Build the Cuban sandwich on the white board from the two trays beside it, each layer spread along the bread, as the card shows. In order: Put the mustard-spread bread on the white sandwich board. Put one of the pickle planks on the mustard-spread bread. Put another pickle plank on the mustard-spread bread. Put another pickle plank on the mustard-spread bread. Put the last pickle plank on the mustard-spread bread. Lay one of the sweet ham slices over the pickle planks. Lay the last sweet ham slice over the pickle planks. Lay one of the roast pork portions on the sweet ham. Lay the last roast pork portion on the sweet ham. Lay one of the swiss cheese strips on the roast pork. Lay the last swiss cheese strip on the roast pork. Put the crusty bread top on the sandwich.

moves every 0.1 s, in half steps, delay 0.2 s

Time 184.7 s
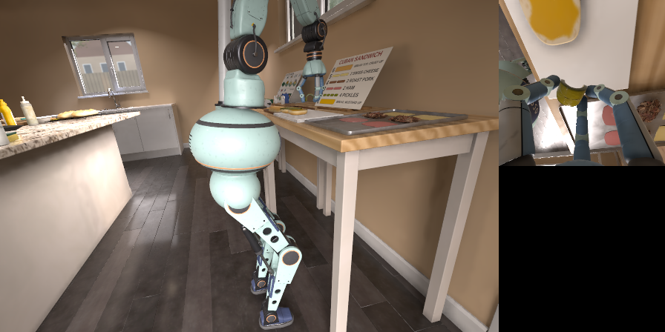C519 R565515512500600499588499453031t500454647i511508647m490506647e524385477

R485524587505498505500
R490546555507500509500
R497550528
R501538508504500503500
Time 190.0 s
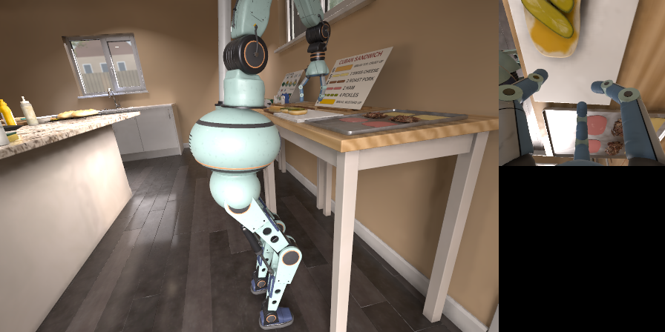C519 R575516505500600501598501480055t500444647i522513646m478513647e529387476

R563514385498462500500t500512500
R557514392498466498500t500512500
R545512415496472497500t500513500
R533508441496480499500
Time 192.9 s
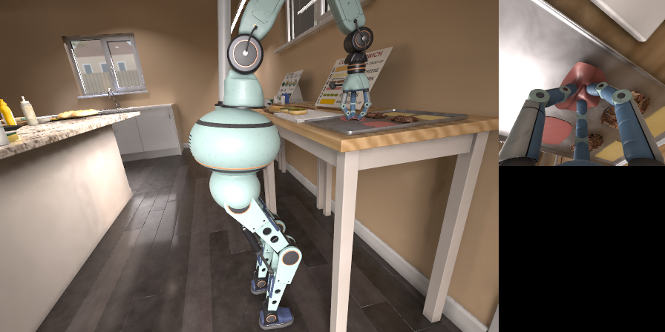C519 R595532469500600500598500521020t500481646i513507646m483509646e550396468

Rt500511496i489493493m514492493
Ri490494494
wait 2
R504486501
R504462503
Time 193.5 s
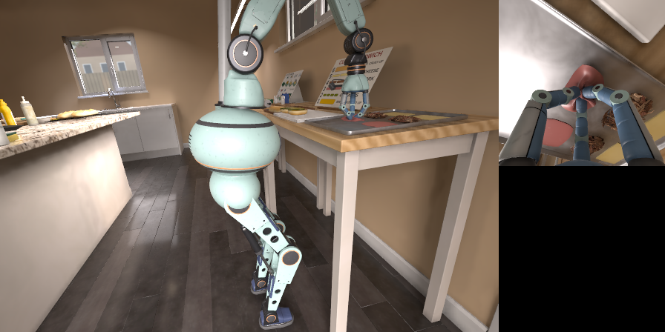C519 R594533469500600500598500521006t500489644i509505643m491505644e550396468

R497434508
R489414518i489494494
R475418548
R462440577
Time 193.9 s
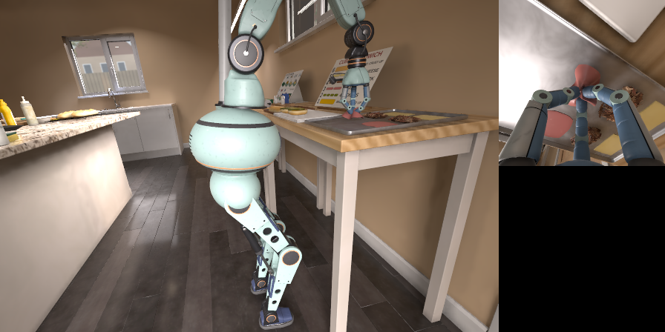C519 R594523470500600500598500521005t500489644i509505644m491505644e539390468

R453468597
R445492606t500509496
R442500612
R444500610
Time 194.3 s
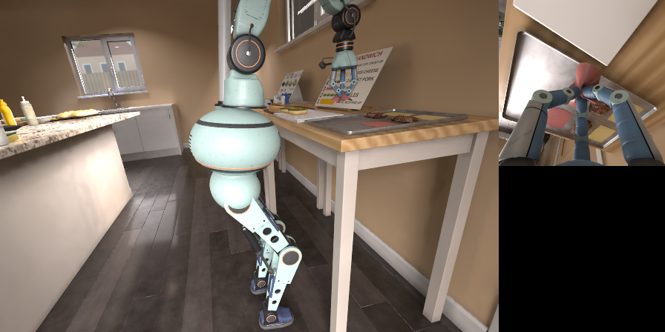C519 R585512487500600500598500521005t500489644i509505644m491505644e528386472

R444502610i488494493m512493493
R442502612
R442502612
R442502612
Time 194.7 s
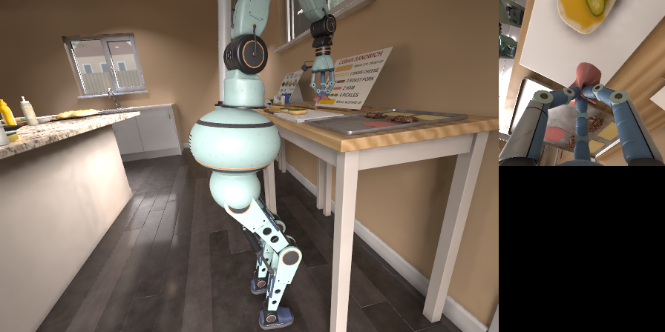C519 R572512514501600499598500521005t500490645i509505644m491505644e525386478

R444502610502502502500
R444502614
R444502612
R445506606
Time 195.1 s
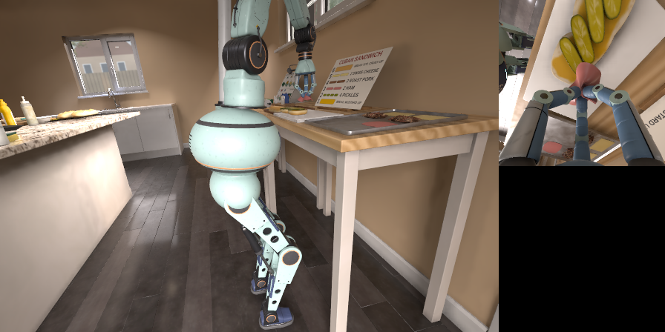C519 R559512538500600499598500520005t500490645i509505644m491505644e525388488

R455520583
R469536560
R484540534
R494534513
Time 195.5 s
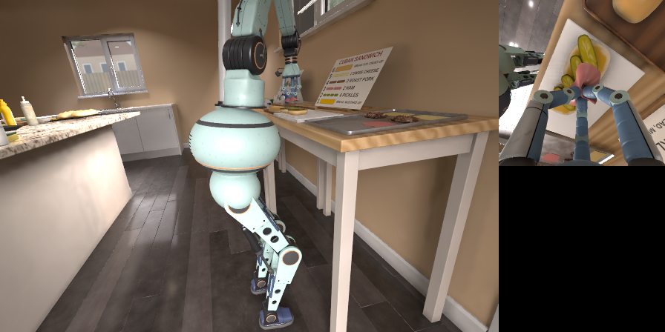C519 R551514555500600499598500520005t500490645i509505644m491505644e526392500

R500520502
hold
R500500500
hold
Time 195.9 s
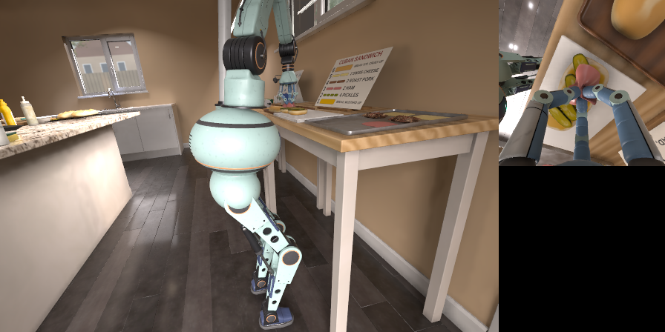C519 R549520558500600500598500520005t500490645i509505644m491505644e527394504

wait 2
Rt500506497i491495495m509494495
Rt500495500i502502499m498501499
Rt500482502i514509502m486508502
Rt500479502i519512503m481511503
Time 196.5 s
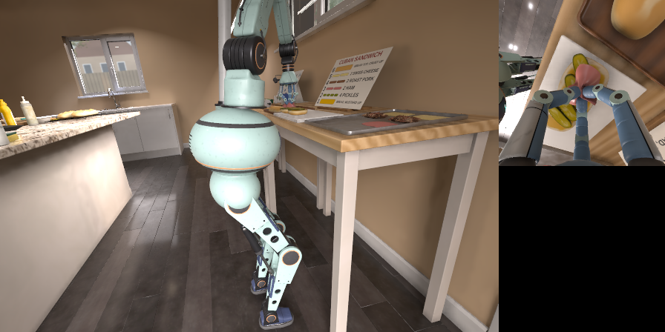C519 R549520558500600500598500520007t500488645i510505644m490505644e527394504

Rt500484501m484510502
Rm491505501
Rm497502500
hold
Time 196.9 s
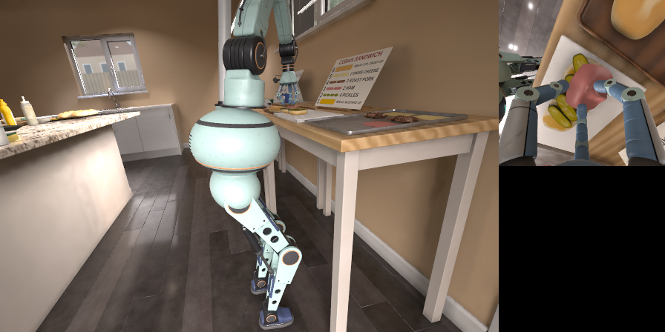C519 R549520558500600500598500520050t500467646i528516647m472516647e527394504

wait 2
R500486500t500504500i495497500m504497500
R500472498
R506456487t500504500i495497500m504498500
R514450468t500504500i497498500m504498500
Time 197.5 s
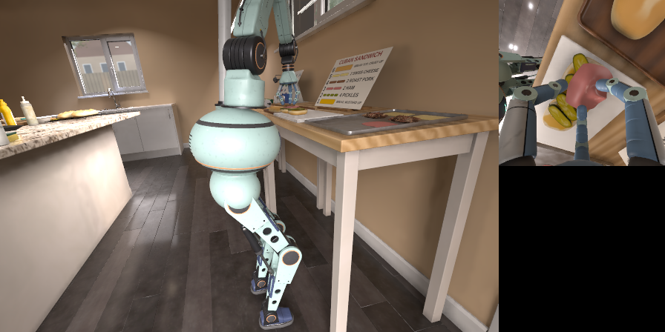C519 R549518558500600500598500520046t500469646i526515647m473515647e526393502

R528466432t500502500i496498499m504498499
R544488400t500509497i488493495m512493495
R551500385t500503499i495497498m504498498
R553502381t500508497i490494496m510494496
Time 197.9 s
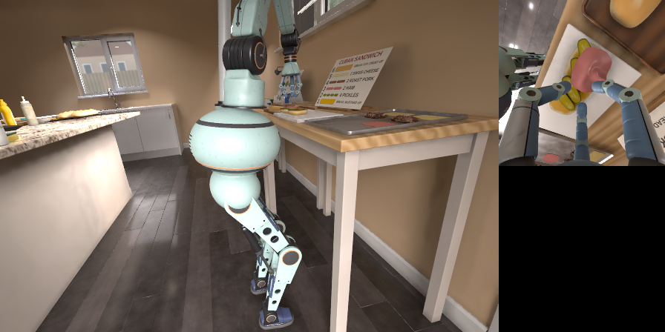C519 R554510547500600500598500520035t500473646i521512646m479512646e524388490

R551500381t500497502i506504503m494503503
R552500379i507504503
R554500377
R554500379m497502501
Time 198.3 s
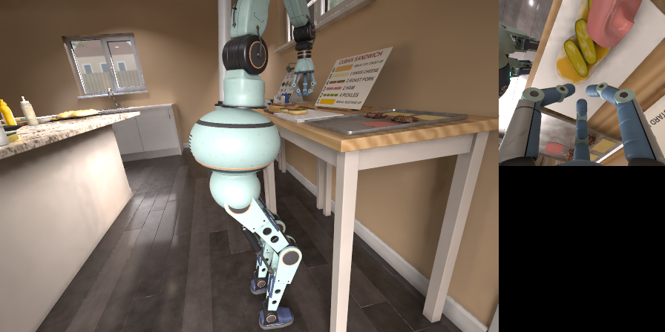C519 R566510518499600501598501520029t500476646i518511646m481511646e523385478

R552500379
R554502377498502498500
R554502379
R552500379
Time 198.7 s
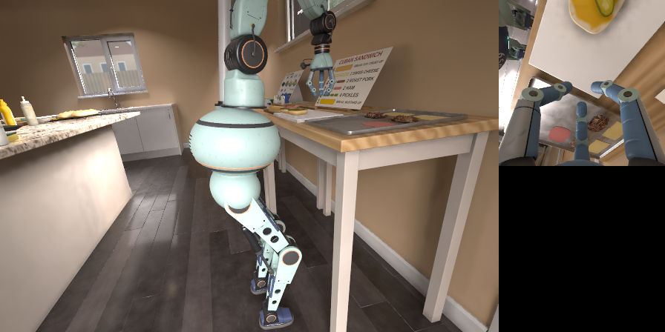C519 R578510492499600501598500519034t500475647i521512647m478512646e523384471

R554500379
R554502377
R554502377
R552506379
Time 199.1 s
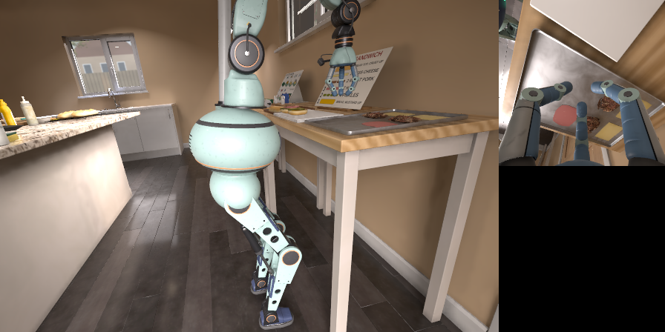C519 R587510469500600502598500519034t500475647i521513647m478512646e529386466

R547526393
R540546410
R530550432
R520542455
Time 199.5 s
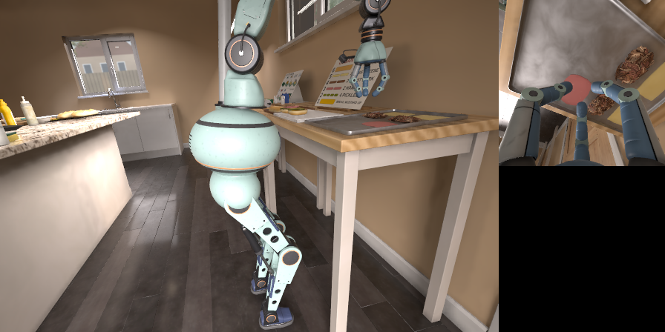C519 R598515442500600501598500519034t500475647i521513647m478512646e540391458

R508524477
hold
hold
R502500500498500500500
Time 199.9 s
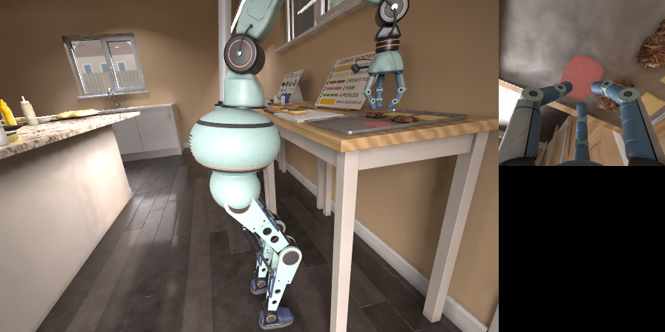C519 R601520436500600501598500519034t500475647i521513647m478512646e546394455

R502502500
hold
hold
hold
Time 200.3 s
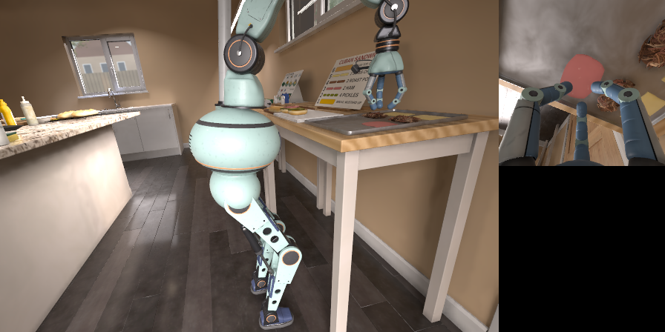C519 R601521436500600500598500519034t500475647i521513647m478512646e546394455

R500520500
R500540500500498500500
R500548498
R498546498
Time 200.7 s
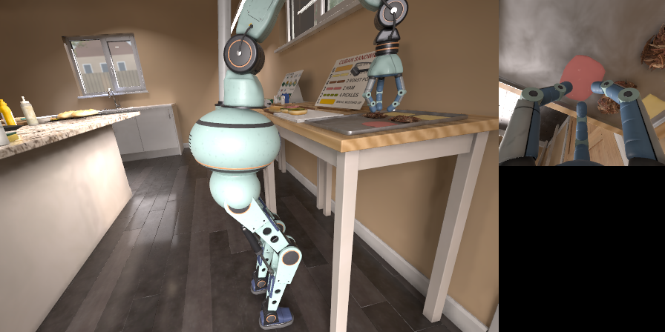C519 R601526436500600500598500520034t500475647i521513647m478512646e549396454

R498540500
R498528500
R500514500
hold
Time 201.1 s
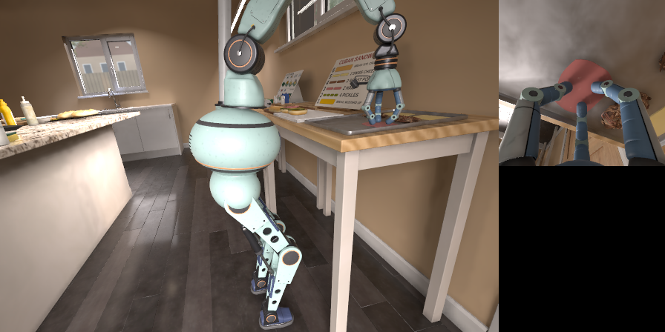C519 R601532436500600500598500520034t500475646i521513646m478512646e554400453

Ri501500501
hold
Rt500505501i496498501m504498501
Rt500511501i491495501m510495501
Rt500499500i490494500
Rt500502499i494496499m502499499
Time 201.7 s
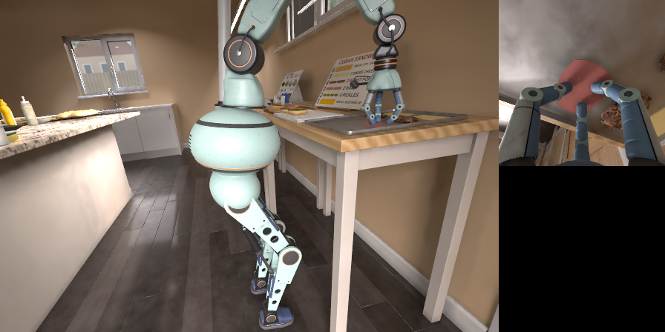C519 R601532436500600500598500520032t500476647i521512647m479512647e554400453

Rt500509497i492495496m508496496
Rt500515495i489494493m513493493
Rt500516494i486492492m516491492
Rt500510496i490494494
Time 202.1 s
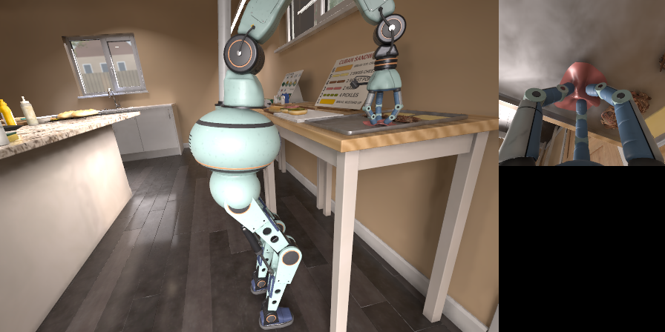C519 R601533436500600500598500520009t500486644i509505644m489507644e554400453

hold
hold
R502488500
R502464502
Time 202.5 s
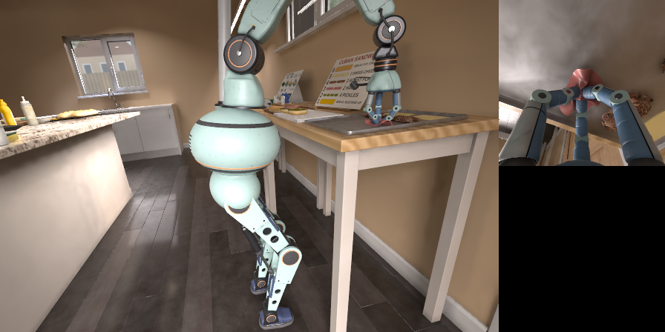C519 R601533436500600500598500520004t500489643i508504643m491505643e554400453

R497434508t500507497i490495495
R489416518
R478420545m510494494
R467438571t500508496
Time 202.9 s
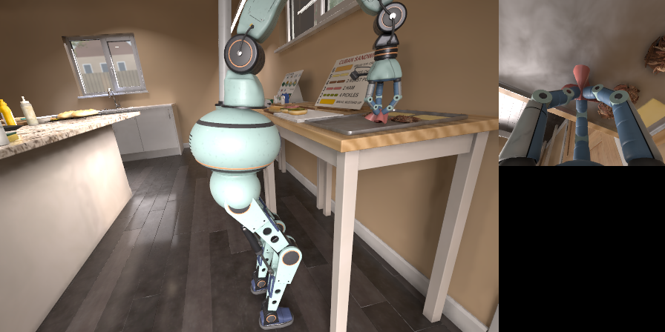C519 R599518439500600500598500520004t500490644i508504643m491505643e545394456

R455466594
R449490605
R447500608
R447500608
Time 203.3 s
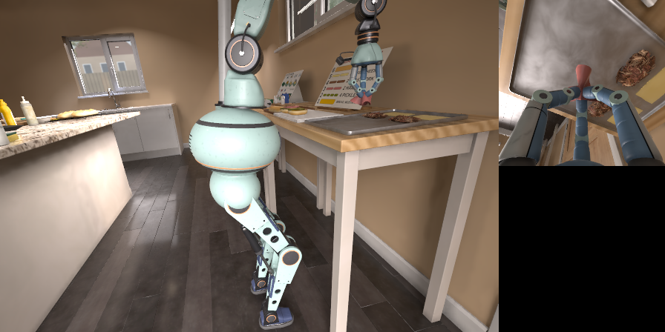C519 R591512457500600499598500520004t500490644i508505643m491505643e532387464

R447500608
R447500606
R449500609
R449500609
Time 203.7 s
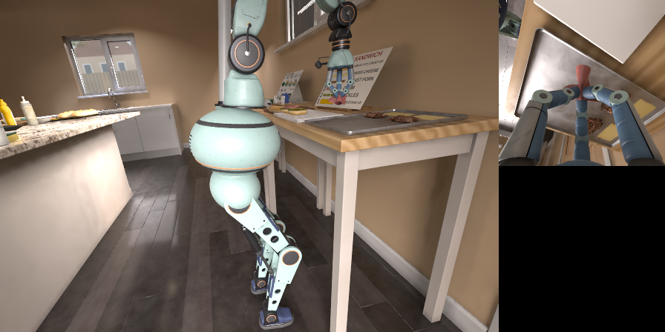C519 R579512480500600499598500520004t500490644i508505643m491505643e523384469

R446502610
R446502610
R446502610
R446500610
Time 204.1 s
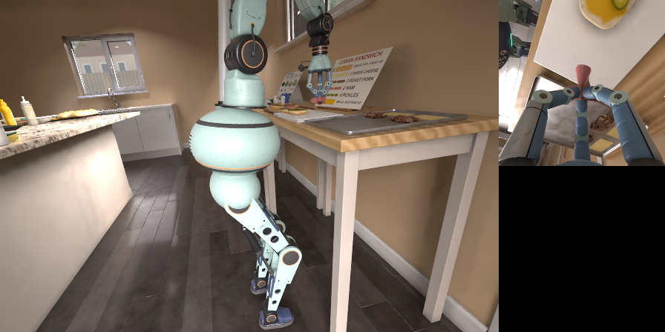C519 R568512504501600499598500520004t500490644i508505643m491505643e521384473

R446500610
R450504603
R461520583
R472536558
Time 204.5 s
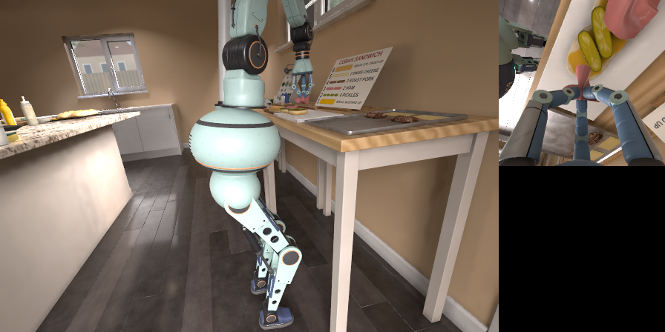C519 R557512527501600499598499520004t500490644i508505643m491505643e521385481

R484540532
R494534511
R500520502
hold
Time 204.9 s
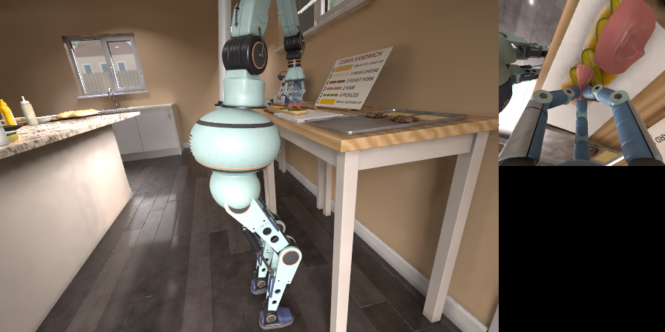C519 R553520535500600499598500520004t500490644i508505643m491505643e525388490

R500500500502500500500
hold
hold
hold
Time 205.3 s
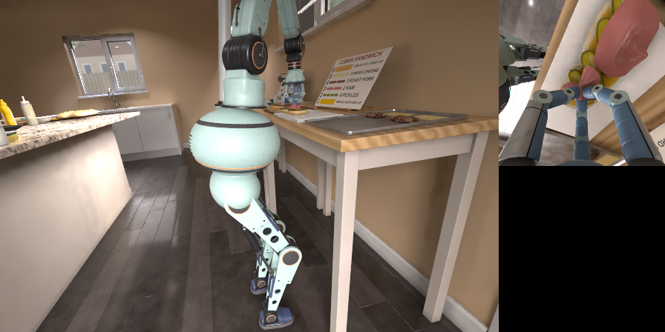C519 R553520535500600500598500520004t500490644i508505643m491505643e526389490

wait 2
Rt500505498i493496496m507496496
Rt500493501i505503500m496503500
Rt500481502i517510503m484510503
Rt500479502i519512503m481511503
Rt500485501m484509502
Rm492504501
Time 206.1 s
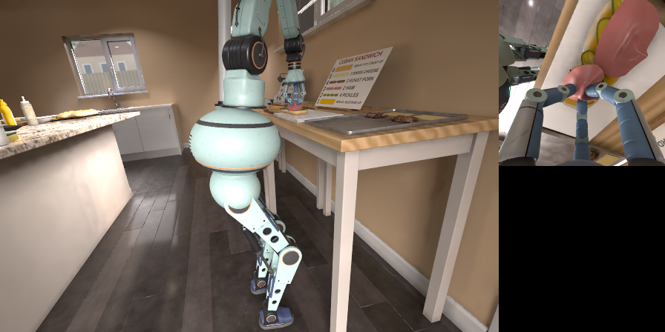C519 R553520535500600500598500520040t500470646i524514646m476514646e526389490

hold
hold
Ri501500500
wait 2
R500492500
R500480500
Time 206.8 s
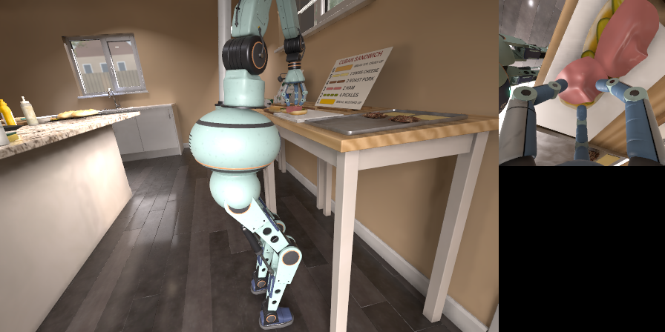C519 R553520535500600500598500520050t500467646i529517646m471516647e526389490

R500464500
R500454500
R502454500
R502460500
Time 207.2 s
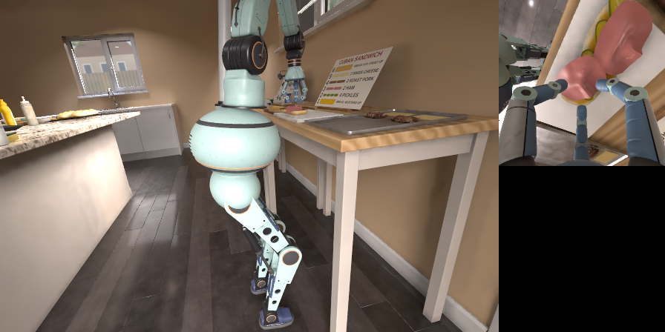C519 R553514535500600500598500520050t500467646i529517646m471516647e522386485

R500478500
hold
hold
R517504487t500494500i506503500m494504500
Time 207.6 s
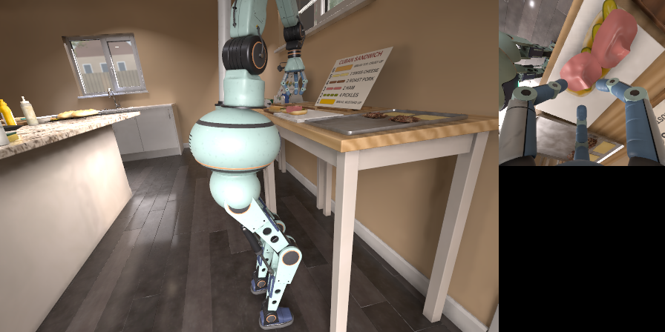C519 R553507535500600500598500520050t500467646i529517646m471516647e520385482

R536508468t500485500i513507500m487508500
R556512449i512507500
R572514435
R584516425
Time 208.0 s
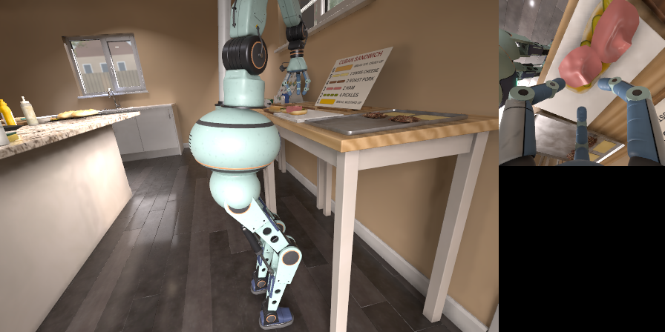C519 R560509528500600501598500520074t500454646i538522647m462522647e522385481

R591518419498502500500
R596518415
R596518415
R594518413
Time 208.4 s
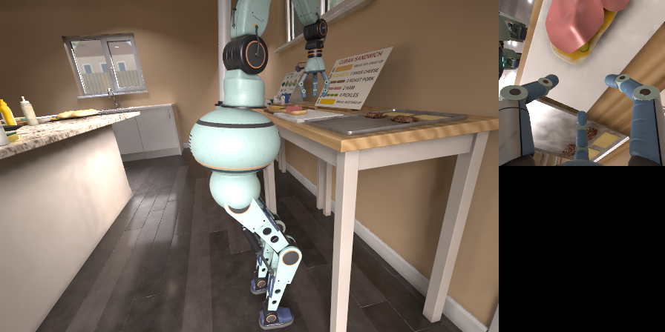C519 R579513511499600501598501519080t500452646i542524646m459524647e530387479

R594518413
R594520415498502498500
R594520417
R589518420
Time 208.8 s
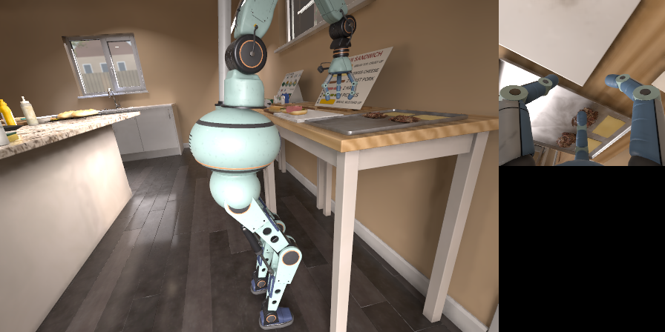C519 R599517493499600501598501519080t500452646i542524646m459524647e542392475

R579516429
R563512444
R545508461
R524504480
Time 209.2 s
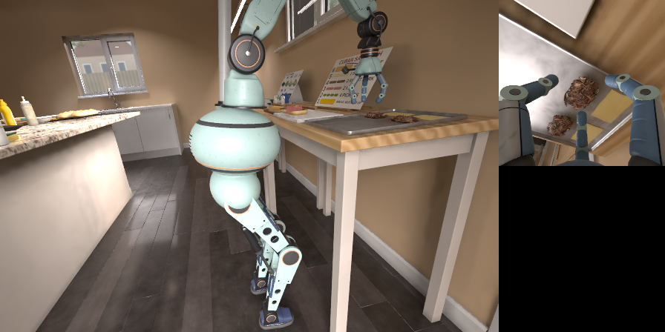C519 R616520477499600500598501518080t500452646i542524646m459524647e553399471

hold
hold
hold
hold
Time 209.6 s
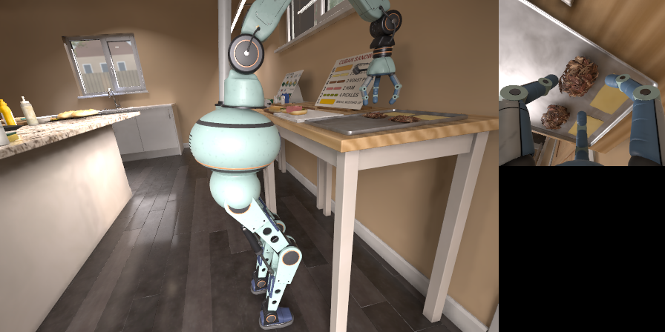C519 R619521475500600500598500518080t500452646i542524646m459524647e555400470

R500520500500504500500
R500538500500510500500
R500548500500510500500
R500546500500508500500
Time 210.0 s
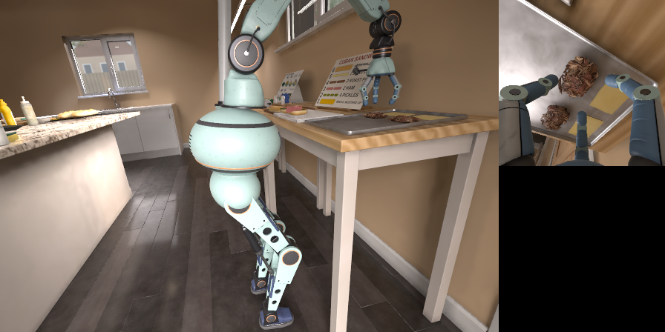C519 R619525475500600500599500515080t500452646i542524646m459524647e557402470

R500538498
R500526500
R500514500
hold
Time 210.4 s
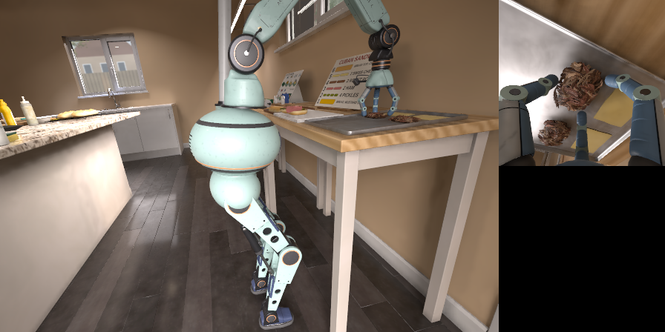C519 R619532475499600500599501511080t500452646i542524646m459524646e562406470

hold
Rt500512500i490494500m510494500
R500504500
Rt500512500i490494500m511494500
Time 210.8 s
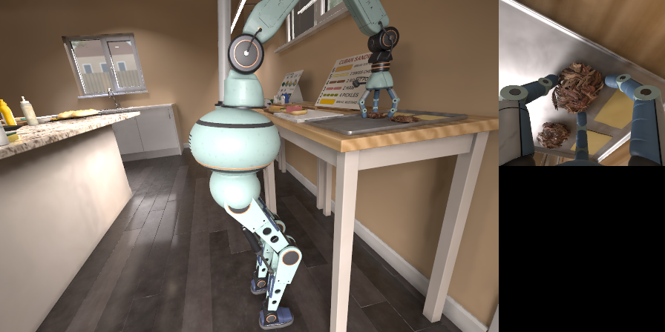C519 R619533475500600500599500511080t500452646i541524646m458524646e561406470

Rt500512500i490494500m510494500
Rt500512500i490495500m510494500
Rt500512500i490494500m510494500
Rt500513500i490494500m510494500
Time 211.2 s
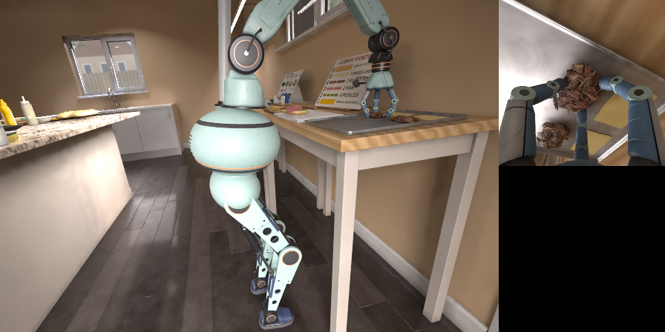C519 R619532475500600500599500511052t500468647i530517647m469518647e561406470

R500506500t500513499i489493500m511494500
Rt500502499i489493500m511493500
Rt500506498i496497498m504497498
Rt500511496i491495496m508495496
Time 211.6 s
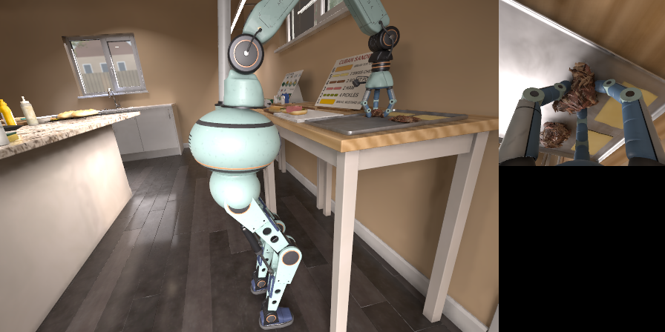C519 R619532475499600500599501511037t500476648i523514648m476515648e561406470

R498508500500500500500t500515496i489494495m511494495
Rt500513496
Rm507494497
Rt500509497
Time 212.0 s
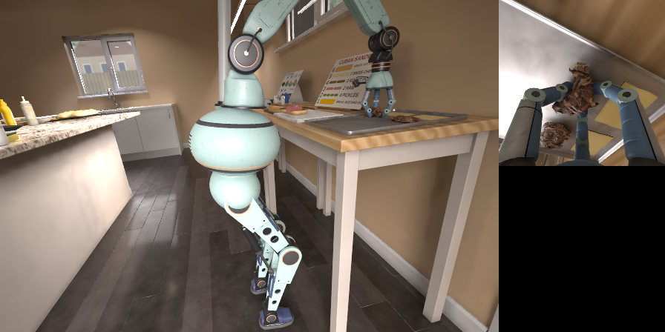C519 R619532474499600500599501511026t500479647i517511646m482512645e561406470

hold
R502502500
R502484500m504495498
R502462502i496496498
R497432508t500507497
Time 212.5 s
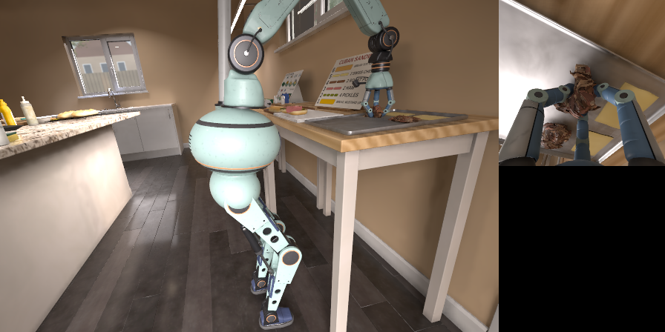C519 R619531475500600500599500511020t500482646i514510645m484511645e561405470

R487414516m504496498
R468418541500498500500t500507497
R448440566
R435468582500498502500
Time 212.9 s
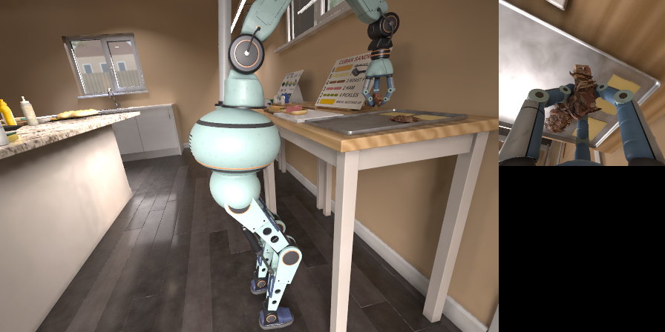C519 R615515479500600500599500512019t500483646i513509644m485511645e550397471

R427490591
R424498596502496500500
R424500596
R422500596502498502500
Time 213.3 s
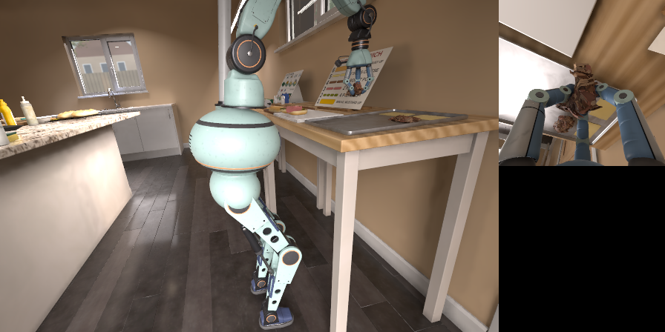C519 R600511498500600500599500514018t500483646i513509644m485511644e539391477

R425500594500498502500
R424502596502496502500
R424502596502496500500
R424500596
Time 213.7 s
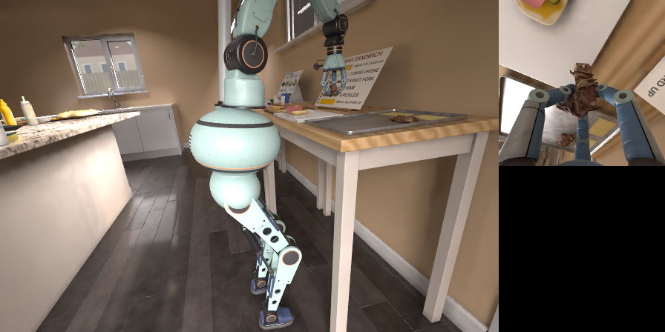C519 R584511519500600499599500516018t500483646i513509644m485511644e533389483

R424500596502498502500m504496498
R424500596502496502500
R425502594
R427504595502498502500
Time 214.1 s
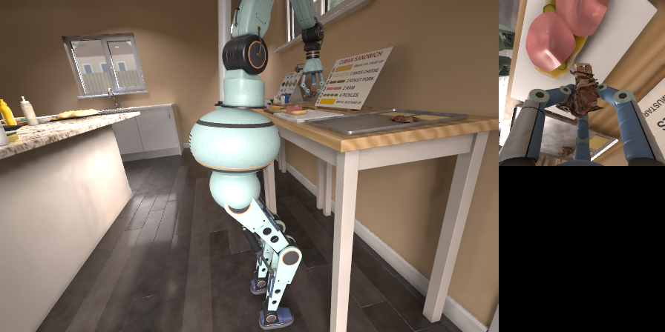C519 R567511540501600499598500518017t500484646i513509644m486510644e529390490

R432510588502496502500
R451530562
R471550536t500506498
R489550514
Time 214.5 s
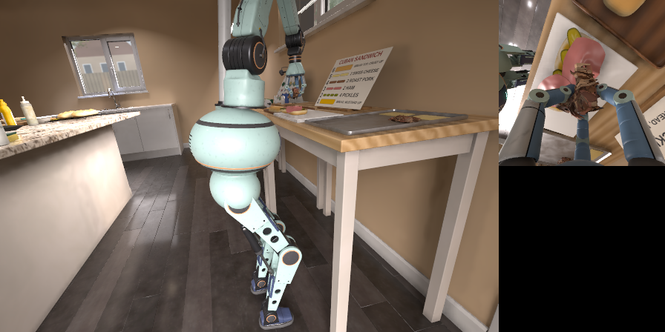C519 R554512557500600499598500520017t500484646i512509644m487510644e527393500

R497538506t500506498m503496499
R500518502i497496499
R500506500
Rt500507497i497496498
